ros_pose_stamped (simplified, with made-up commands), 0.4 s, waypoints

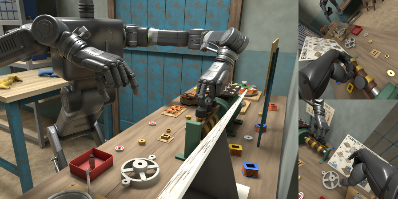R 513 -152 240, 18 28 -94, 82 48 31, 51, tips 15 2 124, 15 91 126, 6 44 74, -10 41 66, -22 39 60. L 558 154 160, 0 0 -100, -5 100 0, 24, tips 16 -27 124, 24 -66 125, 6 -67 125, -10 -43 56, -22 -42 50. Camera 1002 -451 414, -74 60 -32, 63 78 1
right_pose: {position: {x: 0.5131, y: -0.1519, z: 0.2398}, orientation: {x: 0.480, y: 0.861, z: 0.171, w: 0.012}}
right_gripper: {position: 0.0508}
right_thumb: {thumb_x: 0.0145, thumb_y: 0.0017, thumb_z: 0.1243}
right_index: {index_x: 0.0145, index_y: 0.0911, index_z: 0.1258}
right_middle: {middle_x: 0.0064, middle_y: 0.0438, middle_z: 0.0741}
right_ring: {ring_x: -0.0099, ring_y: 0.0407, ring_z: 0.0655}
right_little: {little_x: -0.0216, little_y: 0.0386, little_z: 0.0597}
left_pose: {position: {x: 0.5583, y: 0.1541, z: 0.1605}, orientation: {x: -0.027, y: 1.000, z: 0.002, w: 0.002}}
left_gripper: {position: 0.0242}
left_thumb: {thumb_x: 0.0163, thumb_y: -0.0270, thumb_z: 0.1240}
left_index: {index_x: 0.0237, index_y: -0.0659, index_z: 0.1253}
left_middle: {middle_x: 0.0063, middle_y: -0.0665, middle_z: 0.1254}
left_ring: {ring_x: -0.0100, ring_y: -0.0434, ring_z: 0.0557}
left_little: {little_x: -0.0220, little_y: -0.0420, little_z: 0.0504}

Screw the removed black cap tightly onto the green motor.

right_pose: {position: {x: 0.5133, y: -0.1520, z: 0.2397}, orientation: {x: 0.480, y: 0.860, z: 0.171, w: 0.011}}
right_gripper: {position: 0.0512}
right_thumb: {thumb_x: 0.0146, thumb_y: 0.0012, thumb_z: 0.1243}
right_index: {index_x: 0.0146, index_y: 0.0913, index_z: 0.1258}
right_middle: {middle_x: 0.0064, middle_y: 0.0438, middle_z: 0.0742}
right_ring: {ring_x: -0.0100, ring_y: 0.0407, ring_z: 0.0649}
right_little: {little_x: -0.0214, little_y: 0.0386, little_z: 0.0598}
left_pose: {position: {x: 0.5587, y: 0.1544, z: 0.1602}, orientation: {x: 0.209, y: 0.978, z: -0.001, w: -0.003}}
left_gripper: {position: 0.0095}
left_thumb: {thumb_x: 0.0153, thumb_y: -0.0520, thumb_z: 0.1150}
left_index: {index_x: 0.0224, index_y: -0.0516, index_z: 0.1211}
left_middle: {middle_x: 0.0058, middle_y: -0.0535, middle_z: 0.1199}
left_ring: {ring_x: -0.0101, ring_y: -0.0437, ring_z: 0.0556}
left_little: {little_x: -0.0216, little_y: -0.0420, little_z: 0.0504}
